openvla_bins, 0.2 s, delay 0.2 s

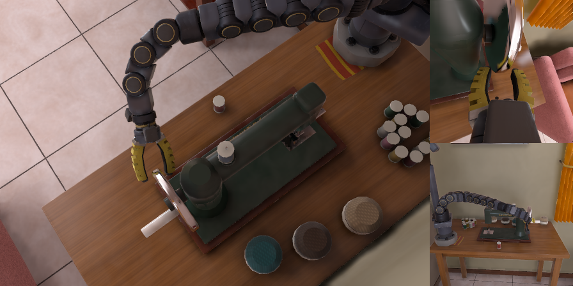R -117 53 812, 15 95 29, -93 24 -29, 36. Camera 941, -4 -31 -95

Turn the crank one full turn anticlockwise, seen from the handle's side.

129 124 107 150 111 135 100
